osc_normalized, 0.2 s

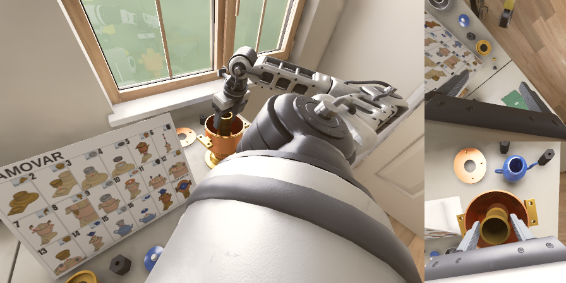R 222 -504 199, 22 -11 -97, -45 -89 0, 64. L 390 103 320, 0 0 -100, 0 100 0, 110. Base. Head -66 43. Camera 74 -75 527, 30 -66 -69, -91 -41 0

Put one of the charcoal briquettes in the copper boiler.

[0.001, 0.000, 0.076, 0.000, 0.000, 0.000, -0.17, 0.000, 0.000, 0.000, 0.000, 0.000, 0.000, -1.00, 0.000, 0.000, 0.000, 0.000, 0.000]
